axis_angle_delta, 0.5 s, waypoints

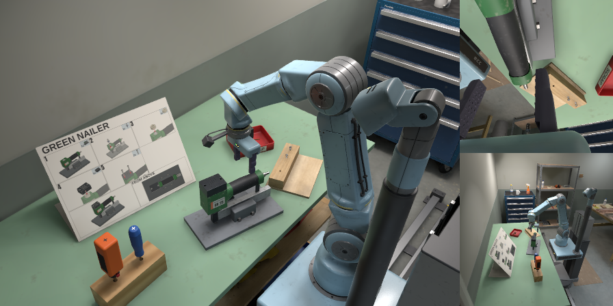R 437 -5 202, -1 0 -100, 97 -23 -1, 60. Base. Camera -189 726 1016, 52 -57 -64, -74 -67 0

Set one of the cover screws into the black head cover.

position: -0.5 -16.0 -5.8; rotation: 0.11 -0.02 0.99 3.3
base: 0.0 0.0 0.0
